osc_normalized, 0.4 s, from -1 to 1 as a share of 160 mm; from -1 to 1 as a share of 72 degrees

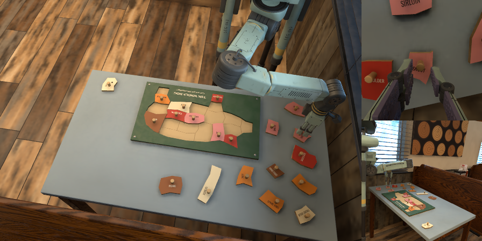R 532 231 58, 0 0 -100, -96 28 0, 28. Base. Camera 1175 -182 1069, -51 -8 -86, -16 99 0

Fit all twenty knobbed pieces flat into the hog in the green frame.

[0.004, -0.006, -0.115, 0.000, 0.000, 0.000, 0.61, 0.000, 0.000, 0.000]
